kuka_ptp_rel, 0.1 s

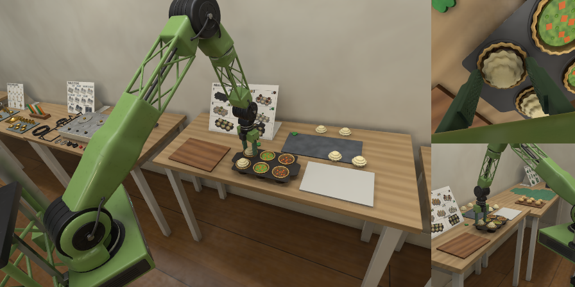R joints -17 53 110 0 17 13, 785 228 50, 0 0 -100, 8 -100 0, 63. Torso joints 816. Base. Camera 264 -588 822, 32 75 -58, 85 -50 -18

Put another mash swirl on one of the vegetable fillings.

PTP_REL {A1 0.34, A2 -0.69, A3 -0.30, A4 0.00, A5 0.99, A6 -0.09}
